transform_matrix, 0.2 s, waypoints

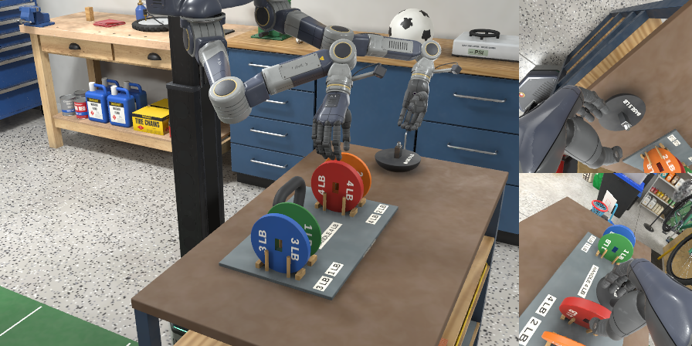R 571 -354 178, 17 0 -98, 0 -100 0, 49, tips 14 15 125, 21 79 126, 4 78 125, -12 80 122, -27 82 109. L 614 111 125, -3 -97 -24, -3 -24 97, 55, tips 15 -12 125, 21 -82 125, 4 -82 125, -12 -83 122, -28 -85 109. Base. Camera 1057 -1612 729, -45 79 -41, 87 49 -2
right matrix: 0.985 -0.001 0.173 0.571 0.000 -1.000 -0.001 -0.354 0.173 0.001 -0.985 0.178; gripper: 0.049; thumb: 0.014 0.015 0.125; index: 0.021 0.079 0.126; middle: 0.004 0.078 0.125; ring: -0.012 0.080 0.122; little: -0.027 0.082 0.109
left matrix: 0.999 -0.030 -0.027 0.614 -0.033 -0.242 -0.970 0.111 0.023 0.970 -0.243 0.125; gripper: 0.055; thumb: 0.015 -0.012 0.125; index: 0.021 -0.082 0.125; middle: 0.004 -0.082 0.125; ring: -0.012 -0.083 0.122; little: -0.028 -0.085 0.109
base: 0.000 0.000 0.000

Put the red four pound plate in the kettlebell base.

right matrix: 0.985 0.000 0.173 0.570 0.000 -1.000 -0.001 -0.353 0.173 0.001 -0.985 0.178; thumb: 0.015 0.015 0.125; middle: 0.004 0.079 0.126
left matrix: 0.999 -0.030 -0.027 0.614 -0.034 -0.243 -0.970 0.111 0.023 0.970 -0.243 0.125; little: -0.027 -0.085 0.109
